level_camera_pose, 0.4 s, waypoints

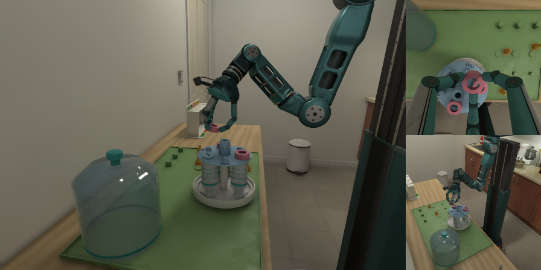R 33 192 730, -28 96 5, 64 15 75, 39, tips 0 -28 152, 24 14 152, -25 14 152. Base. Camera 421, 0 30 96, 100 1 0
R508548433472596505564515575039t500500500i500500500m500500500 B500500500

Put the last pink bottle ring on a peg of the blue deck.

R504553415488599502566506575024t500508498i490494496m510494496
